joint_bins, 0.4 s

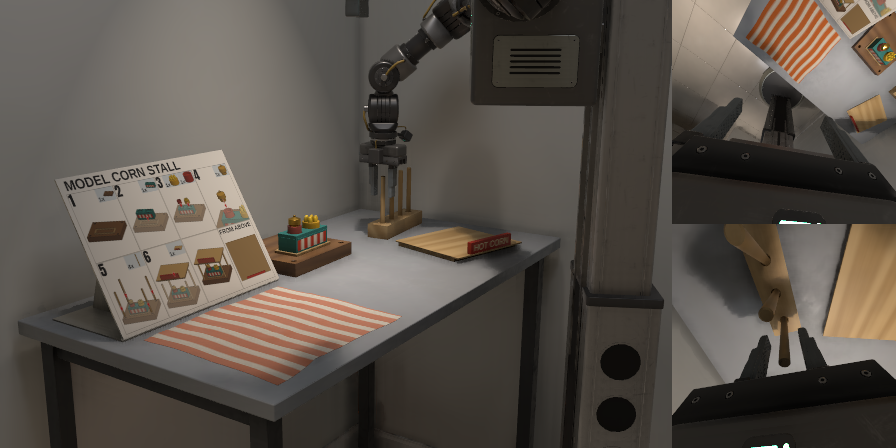R joints 74 80 -115 86 -50 0 32, 335 -637 116, 0 0 -100, -90 43 0, 39. L joints 134 12 -85 129 -70 41 -143, 311 57 545, 0 0 -100, 0 -100 0, 110. Torso joints 905. Base. Camera 144 1375 519, 15 -96 -23, -99 -15 0

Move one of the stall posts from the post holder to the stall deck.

128 128 128 128 128 128 127 1 128 128 128 128 128 128 128 255 128 128 128 128
